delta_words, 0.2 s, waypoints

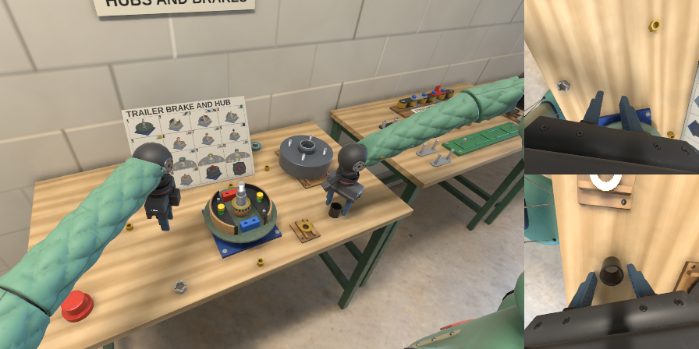R 298 717 678, 0 100 0, -71 0 71, 55. L -222 636 519, 0 100 0, -1 0 100, 30. Base. Camera 757, 4 66 75, 100 -6 0

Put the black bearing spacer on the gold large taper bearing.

R down 3 tipaway 0 L right 0 B500500500
